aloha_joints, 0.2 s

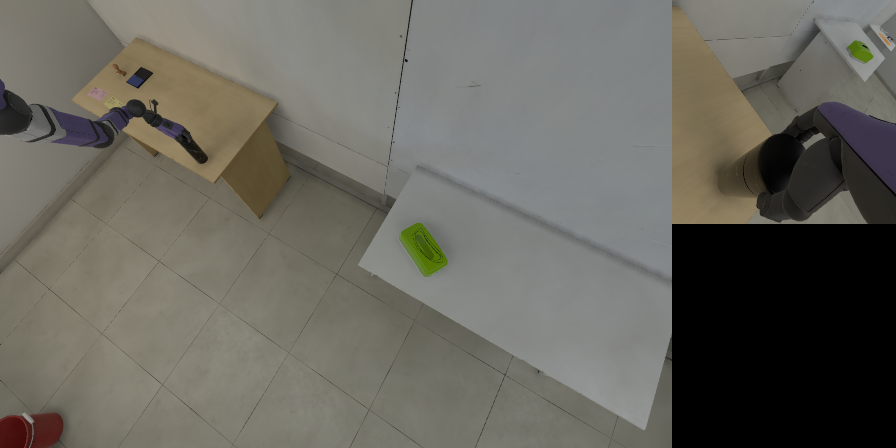R joints 38 24 43 75 -64 53, 207 -361 207, 13 3 -99, -93 -33 -13, 59, tips 15 8 123, 25 83 123, 6 82 123, -8 29 64, -17 31 57. Torso joints 589. Base. Camera -1037 -20 1440, 25 -25 -94, -85 -52 -8
[0.657, 0.412, 0.745, 1.309, -1.118, 0.928, 0.64, 0.015, 0.008, 0.123, 0.025, 0.083, 0.123, 0.006, 0.082, 0.123, -0.008, 0.029, 0.064, -0.017, 0.031, 0.057, 0.589, 0.000, 0.000, 0.000]

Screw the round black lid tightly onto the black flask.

[0.672, 0.465, 0.623, 1.267, -1.173, 1.129, 0.47, 0.017, 0.041, 0.115, 0.022, 0.063, 0.121, 0.006, 0.063, 0.119, -0.008, 0.029, 0.062, -0.017, 0.031, 0.057, 0.588, 0.000, 0.000, 0.000]
